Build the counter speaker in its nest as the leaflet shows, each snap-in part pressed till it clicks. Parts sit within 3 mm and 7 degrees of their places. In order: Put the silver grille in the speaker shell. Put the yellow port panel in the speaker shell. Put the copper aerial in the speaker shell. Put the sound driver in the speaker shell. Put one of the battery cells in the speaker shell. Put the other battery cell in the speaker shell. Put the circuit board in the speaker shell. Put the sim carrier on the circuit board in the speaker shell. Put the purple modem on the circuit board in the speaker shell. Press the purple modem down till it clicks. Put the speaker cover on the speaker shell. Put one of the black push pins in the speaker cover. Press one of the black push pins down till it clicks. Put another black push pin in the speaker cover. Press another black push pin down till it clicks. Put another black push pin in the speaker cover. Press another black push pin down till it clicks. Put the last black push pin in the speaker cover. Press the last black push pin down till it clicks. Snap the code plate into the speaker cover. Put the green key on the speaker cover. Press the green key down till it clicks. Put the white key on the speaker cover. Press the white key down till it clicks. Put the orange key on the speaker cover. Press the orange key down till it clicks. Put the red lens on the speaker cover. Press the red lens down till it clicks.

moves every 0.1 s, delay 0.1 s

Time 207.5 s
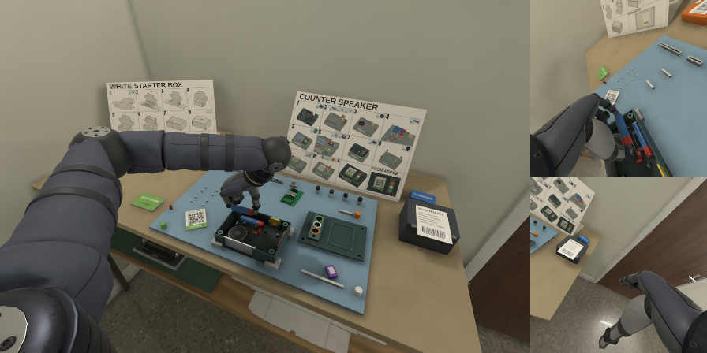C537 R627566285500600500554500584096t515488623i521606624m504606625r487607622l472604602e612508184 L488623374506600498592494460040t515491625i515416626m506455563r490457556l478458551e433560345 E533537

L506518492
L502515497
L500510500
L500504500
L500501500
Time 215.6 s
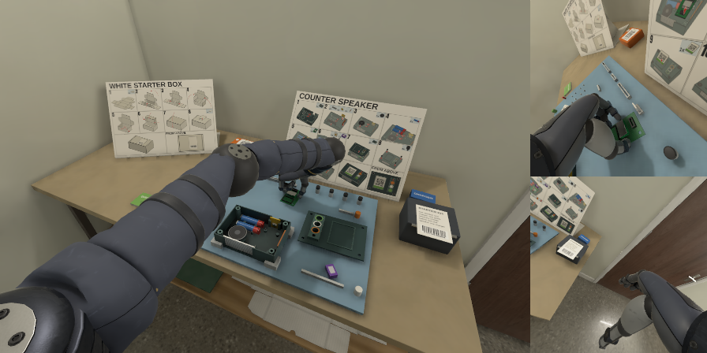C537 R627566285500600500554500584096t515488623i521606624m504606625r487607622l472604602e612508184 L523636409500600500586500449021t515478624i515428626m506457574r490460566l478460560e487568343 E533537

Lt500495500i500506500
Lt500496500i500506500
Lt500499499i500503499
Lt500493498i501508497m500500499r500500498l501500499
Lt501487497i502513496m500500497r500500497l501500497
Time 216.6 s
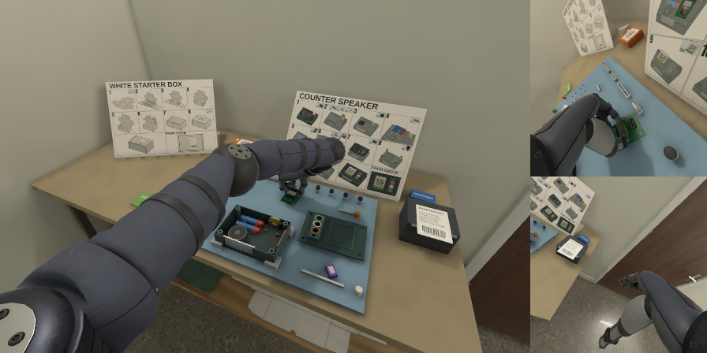C537 R627566285500600500554500584096t515488623i521606624m504606625r487607622l472604602e612508184 L523636409500600500586500449013t515473624i515433625m506456569r490460561l479460555e487567343 E533537

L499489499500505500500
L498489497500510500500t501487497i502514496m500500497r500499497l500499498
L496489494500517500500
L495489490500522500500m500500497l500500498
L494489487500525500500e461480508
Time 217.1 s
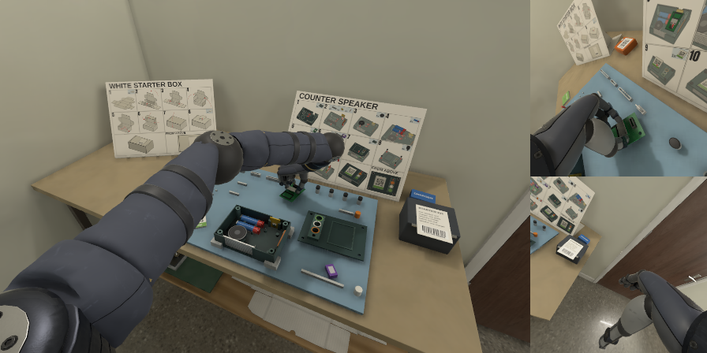C537 R627566285500600500554500584096t515488623i521606624m504606625r487607622l472604602e612508184 L522630407500600501574501433004t515468623i516441624m507457565r490459557l479459552e473560347 E533537

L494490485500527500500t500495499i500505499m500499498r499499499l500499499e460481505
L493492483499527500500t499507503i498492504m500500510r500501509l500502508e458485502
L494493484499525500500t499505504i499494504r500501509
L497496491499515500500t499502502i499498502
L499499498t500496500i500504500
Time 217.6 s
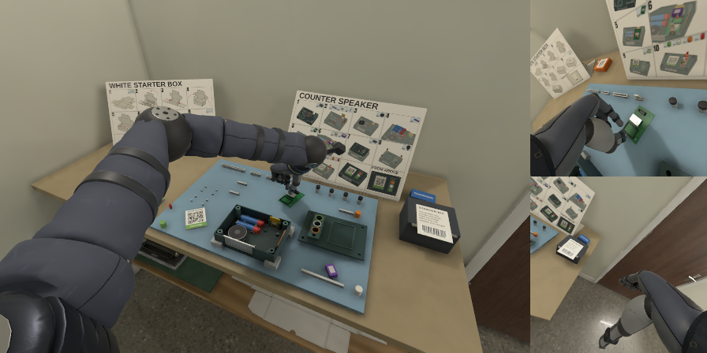C537 R627565285500600500554500584096t515488623i521606624m504606625r487607622l472604602e612508184 L519625399500600501535501406002t515466624i516441626m507457573r490460565l479461559e455553349 E533537

Lt500494500i500505500
L501500500500500500500i500505500
Lt500504500i500499500
L501499503500496500500t500514500i499486500
L502499507500490500500t500519500i499480500
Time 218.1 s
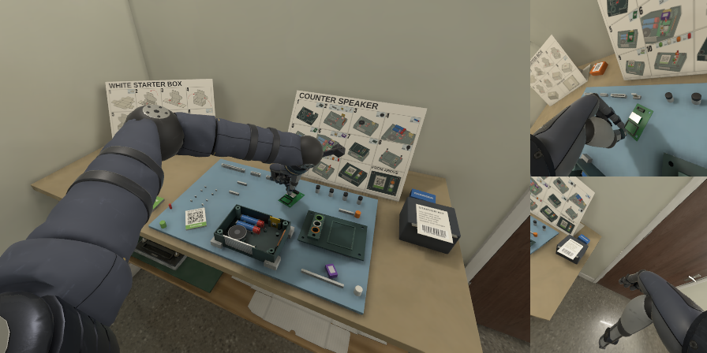C537 R627565285500600500554500584096t515488623i521606624m504606625r487607622l472604602e612508184 L519625399500600500534500406000t515463624i516445626m507457574r490460566l478461560e455553349 E533537

L504500508500486500500
L505500509500483500500
L504499509500481500500
L503499508500482500500
L503501506500485500500
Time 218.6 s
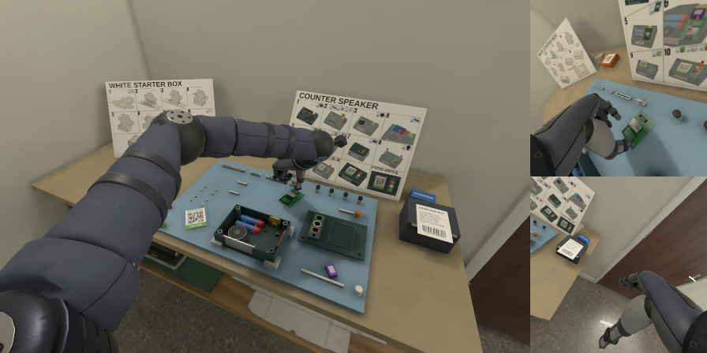C537 R627565285500600500554500584096t515488623i521606624m504606625r487607622l472604602e612508184 L521625404500600500560500420024t515480624i515426626m507456574r490460566l478461560e467556348 E533537

L502502504500488500500
L501504502500491500500
L500505501500495500500
L500504500
L500502500
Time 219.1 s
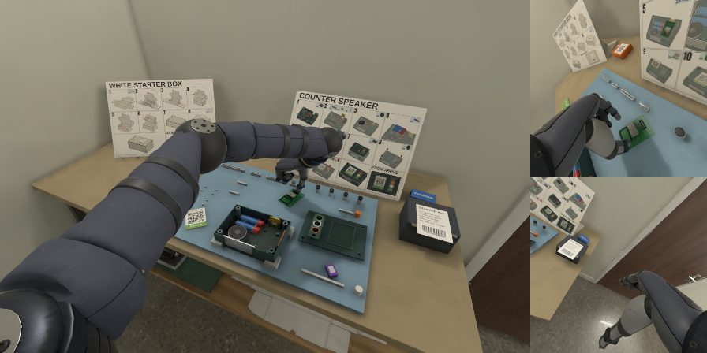C537 R627565285500600500554500584096t515488623i521606624m504606625r487607622l472604602e612508184 L522627405500600499573499432024t515480624i515426626m507456574r490460566l478461560e473559348 E533537

hold
hold
hold
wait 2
L501506503500499500500
L503513505501498501500e512506497
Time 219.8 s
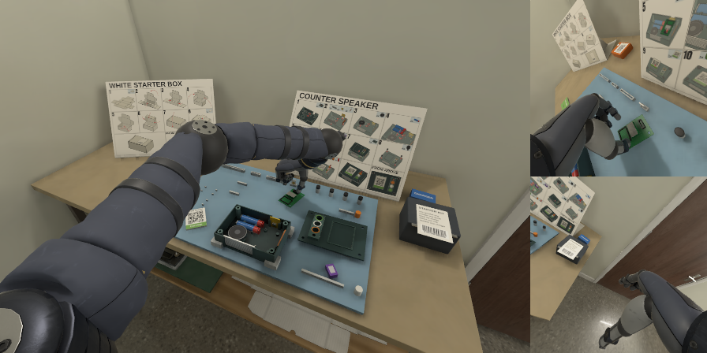C537 R627565285500600500554500584096t515488623i521606624m504606625r487607622l472604602e612508184 L522628406500600499574499432024t515480624i515426626m507456574r490460566l478461560e474560347 E533537

L503518504
L502517502
L500514500
L500509499
L500505500
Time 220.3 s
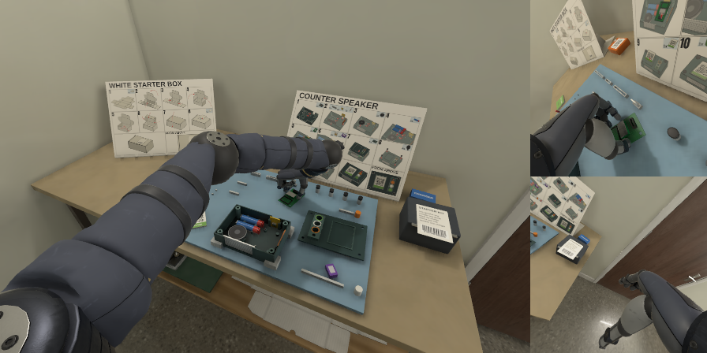C537 R627565285500600500554500584096t515488623i521606624m504606625r487607622l472604602e612508184 L523636407499600500574501433024t515481624i515426626m507456574r490460566l478461560e478564346 E533537

hold
hold
hold
L499499500t500495500i500505500
Lt500494500i500506500
Lt500494500i500506500
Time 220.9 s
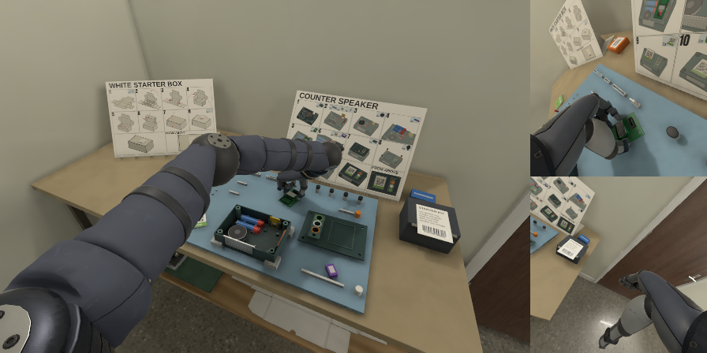C537 R627565285500600500554500584096t515488623i521606624m504606625r487607622l472604602e612508184 L523636407499600500574501433020t515478624i515429626m507456574r490460566l478461560e478564346 E533537

Lt500495500i500506500
Lt500496500i500501500
Lt500499500i500503499
Lt501494499i501509498r500500499l500500499
Lt501489497i502514496m500500497r500500497l501500497
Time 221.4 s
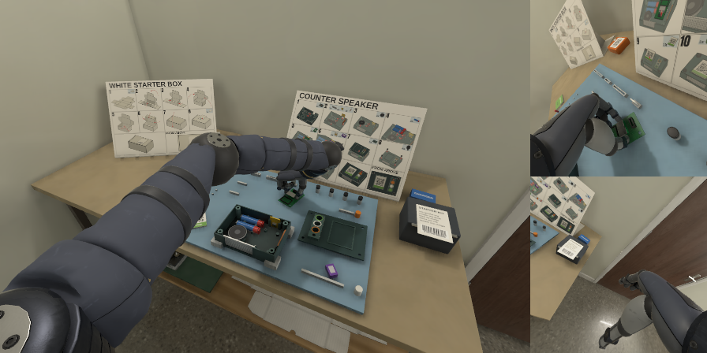C537 R627565285500600500554500584096t515488623i521606624m504606625r487607622l472604602e612508184 L523636407499600500574501433015t515474625i515432626m507456574r490460566l478461560e478564346 E533537

Lt501485496i502517496
Li502515496m500500497r500500497l501499497
Lt501485496i502515496m500500497r500500497l501499497
L500496500m500500497r500500497
L500491499500501500500m500500497r500500497l500500498
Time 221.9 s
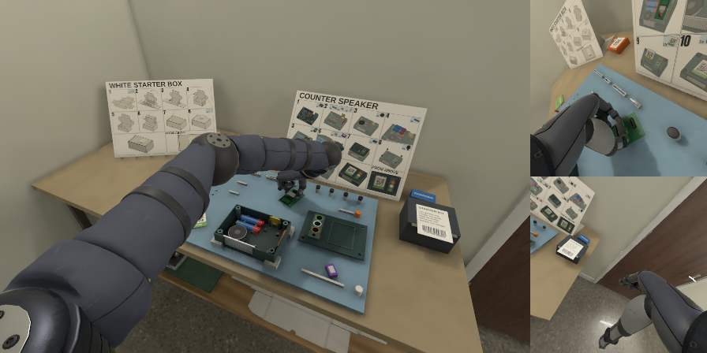C537 R627565285500600500554500584096t515488623i521606624m504606625r487607622l472604602e612508184 L523636407499600500574501433013t515473624i515434626m507456569r490460561l479460555e478564346 E533537

L499488498500505500500
L498488497500510500500m500500497r500499497l500500498
L497488494500517500500
L496488490500522500500m500500497l500499499e466482504
L494488487500525499500e461481503
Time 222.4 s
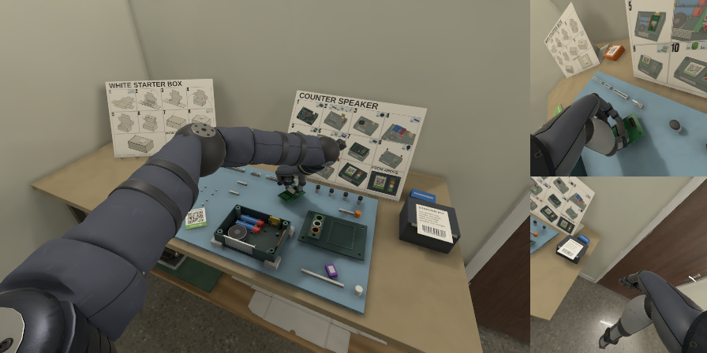C537 R627565285500600500554500584096t515488623i521606624m504606625r487607622l472604602e612508184 L522630405499600501559501420013t515473624i515434626m507456565r491459557l479460552e466557348 E533537

L493490484499527499500m500499498r499499499l500499499
L492491483499528500500
L492492483500528500500
L493493483500528500500r500498499l500499500
L493494482500528500500e465493494
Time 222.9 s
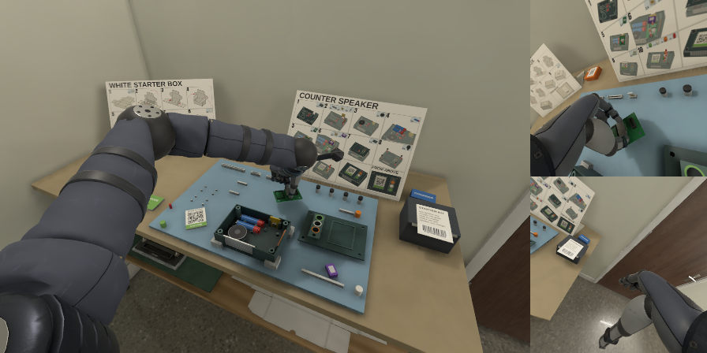C537 R627565285500600500554500584096t515488623i521606624m504606625r487607622l472604602e612508184 L518625396500600501511501401014t515473624i515434626m507455563r490458556l478459551e445552348 E533537

L492494482499528499500e464494492
L492494482499528499500e465498491
L492496482500528500500e467500490
L492496482500528500500e469499489
L492496482499528500500
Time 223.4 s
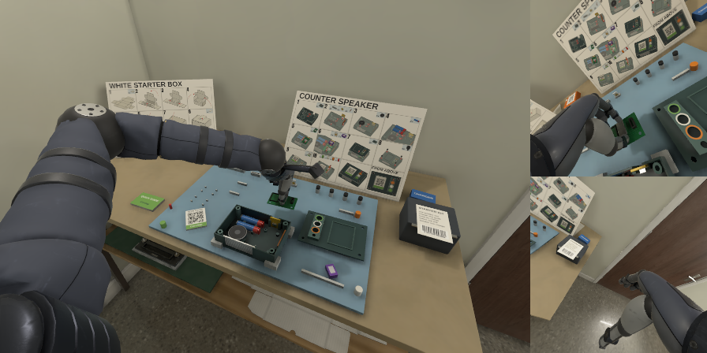C537 R627566285500600500554500584096t515488623i521606624m504606625r487607622l472604602e612508184 L514622386500600501458501409014t515473624i515434626m507455563r490457556l478458551e427551343 E533537

L492496482500528499500
L492497481500528499500
L492497482500528500500
L492497483500528500500
L492498482500528500500
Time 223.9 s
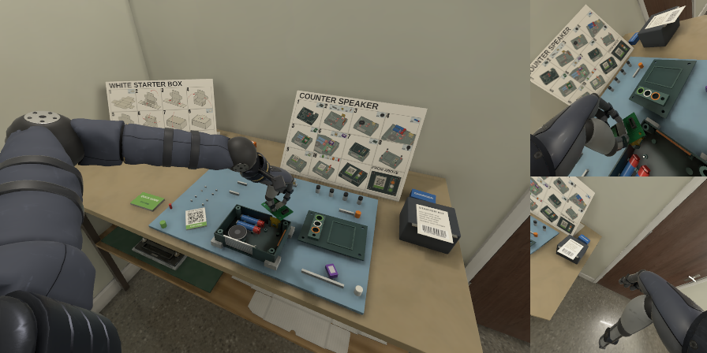C537 R627565285500600500554500584096t515488623i521606624m504606625r487607622l472604602e612508184 L510620376501600501418501443014t515473624i515434626m507455563r490457556l478458551e415552337 E533537

L493499482500529500500
L493500482499529500500
L492500483499528500500e495502497
L492500483500528500500
L493501484500529500500
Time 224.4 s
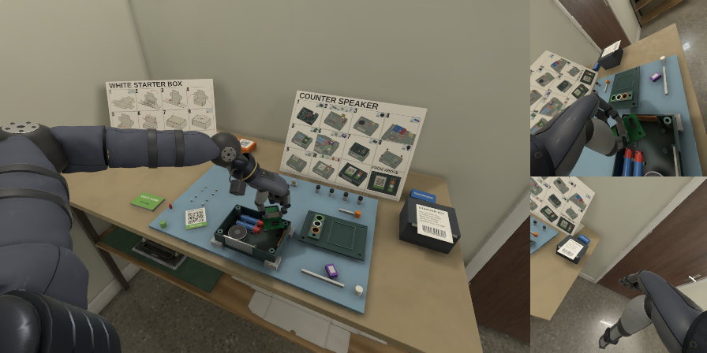C537 R627565285500600500554500584096t515488623i521606624m504606625r487607622l472604602e612508184 L506620366501600500400501493014t515473624i515434626m507455563r490457556l478458551e411554334 E533537

L494503485500528500500
L496505488500526500500
L497508492500522500500
L498515496500513500500
L499522498
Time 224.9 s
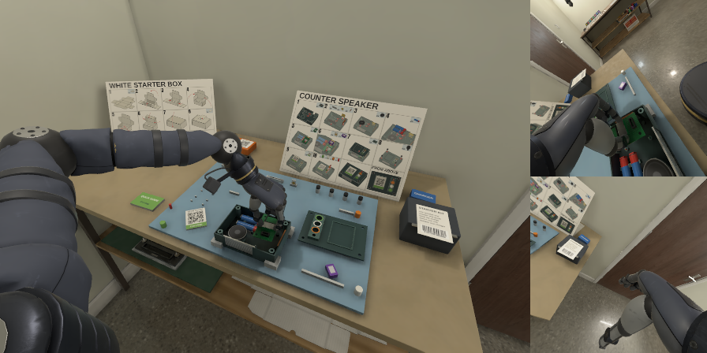C537 R627565285500600500554500584096t515488623i521606624m504606625r487607622l472604602e612508184 L503623359502600500408502539014t515473624i515434626m507455563r490457556l478458551e414558337 E533537

L499520500
L500515500e503500501
L500508500e501500501
hold
hold
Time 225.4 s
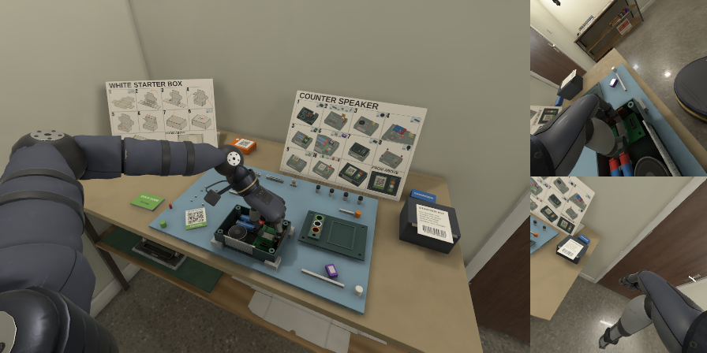C537 R627565285500600500554500584096t515488623i521606624m504606625r487607622l472604602e612508184 L503631359502600500408502540014t515473624i515434626m507455563r490457556l478458551e415559337 E533537

hold
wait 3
L500501500
L500502500498500501500
L500503500
L501504501
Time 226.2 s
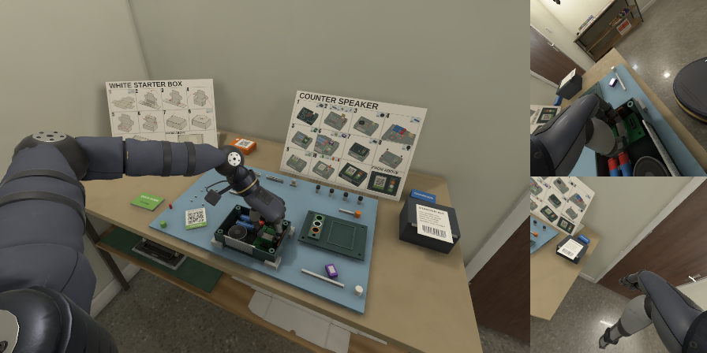C537 R627565285500600500554500584096t515488623i521606624m504606625r487607622l472604602e612508184 L503632359501600498408502540014t515473624i515434626m507455563r490457556l478458551e416560338 E533537

L500503500
L500502500
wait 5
Lt501493498i501508498
Lt501500500i500501500
Lt500501500i500498500
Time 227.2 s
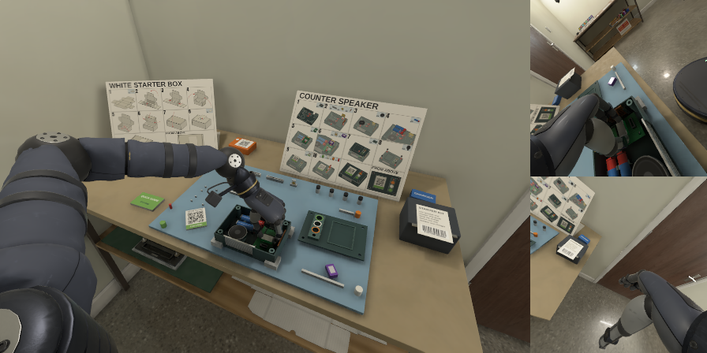C537 R627565285500600500554500584096t515488623i521606624m504606625r487607622l472604602e612508184 L503633360501600498408502540015t515474624i515433626m507455563r490457556l478458551e416560338 E533537

Lt500502500i500497500
Lt500503500i500496500
Lt500505500i500494500m500501503r500501502l500501501
Lt500503500i500493500m500501506r500504503l501502505
L501500499m500500506r500501505l500501503
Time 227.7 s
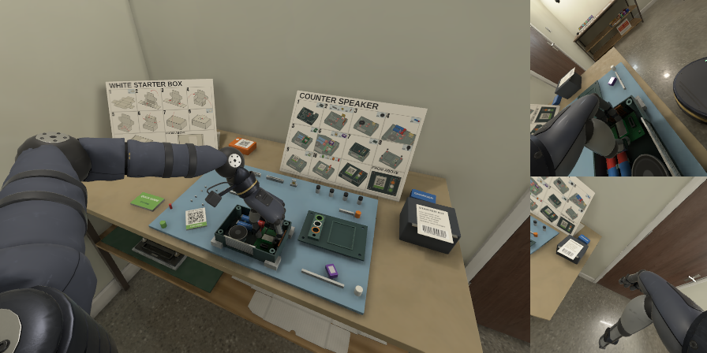C537 R627565285500600500554500584096t515488623i521606624m504606625r487607622l472604602e612508184 L503633360501600498408502540020t515479625i516431626m507456566r490459558l478459553e416560338 E533537

Li499493500m499500506r500501503l501502503
Li499493499m499500505r500499505l501502503
Lm500501504
Li499492500m500500502r500499503
L503496498i499492500m500500501r500500502l500500501
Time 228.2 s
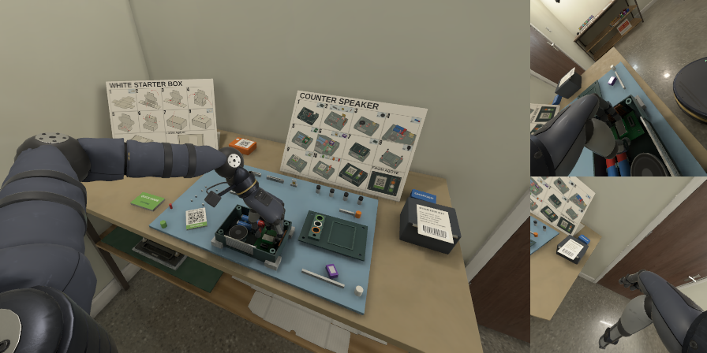C537 R627565285500600500554500584096t515488623i521606624m504606625r487607622l472604602e612508184 L503633360501600498408502540021t515479624i515429625m506457573r490459564l479462558e416560338 E533537

L503488498l500500501
L503481499i499492501m500500501r500501501
L502478500r500501501l500499501
L501480502i500498501
L501484504i500502500e501492500
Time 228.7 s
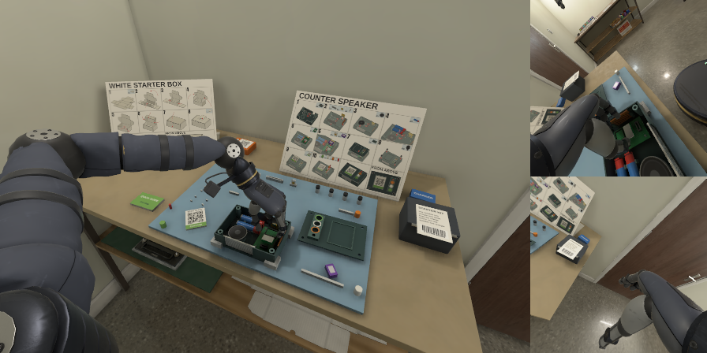C537 R627565285500600500554500584096t515488623i521606624m504606625r487607622l472604602e612508184 L503624360501600498408502540025t515479624i514422626m506457574r490460566l478461559e415558337 E533537

L501490504i500505500
hold
Li500503500
hold
L500500500
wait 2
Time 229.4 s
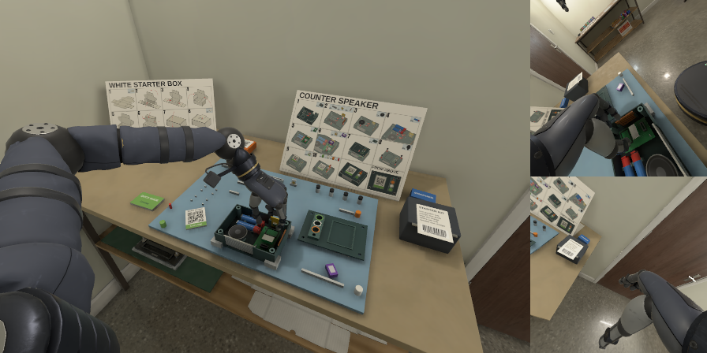C537 R627565285500600500554500584096t515488623i521606624m504606625r487607622l472604602e612508184 L504621361501600498408502540023t515479624i515426626m506457574r490460566l478461559e415556338 E533537

L503500509500497500500t500495500i500507500
L507500520500493500500
L511499531500487500500t500495500i500507500
L514499538501481501500t500495500i500505500
L515499542501476501500t500496500e517495508
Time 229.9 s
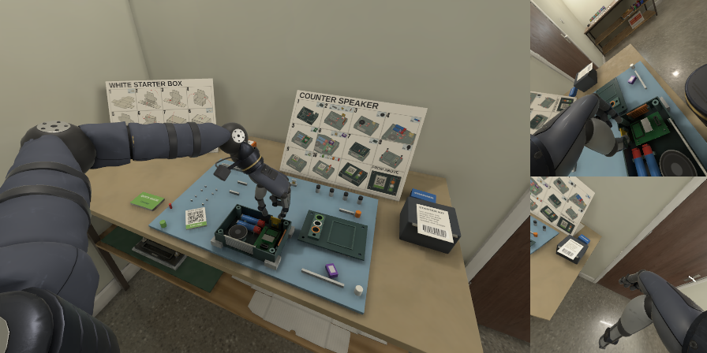C537 R627565285500600500554500584096t515488623i521606624m504606625r487607622l472604602e612508184 L508621373500600498402501522013t515473625i515434626m506457574r490460566l478461559e421556340 E533537

L515498542500474500500t500497499i501506498e517492507
L514498541501473500500t500498500i500501500e518492507
L514499540501472501500e519491506
L514499538501472501500e521490506
L513498536501472500500e523488506
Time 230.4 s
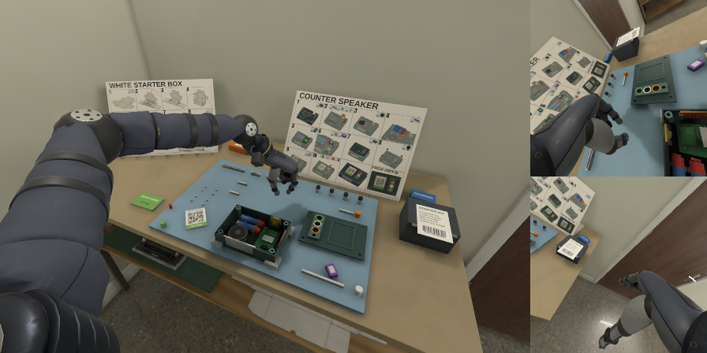C537 R627566285500600500554500584096t515488623i521606624m504606625r487607622l472604602e612508184 L516620396500600498404499471008t515470625i515436626m506457574r490460566l478461559e432552345 E533537

L512499535501472500500
L512500534502472501500
L511502532502472501500e528496505
L511502530501473500500e526503504
L509504526501475500500e527504504
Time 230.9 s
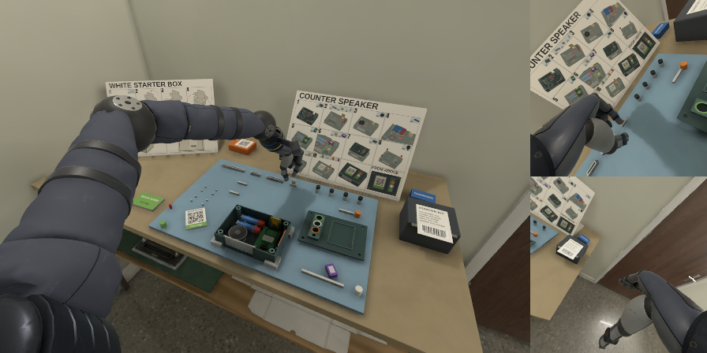C537 R627565285500600500554500584096t515488623i521606624m504606625r487607622l472604602e612508184 L522621414500600499431499427008t515470625i515436626m506457574r490460566l478461559e447549348 E533537

L508504522501478500500e524507503
L506505517501481500500
L504508512501485501500
L502509507501490501500
L500509502501494500500
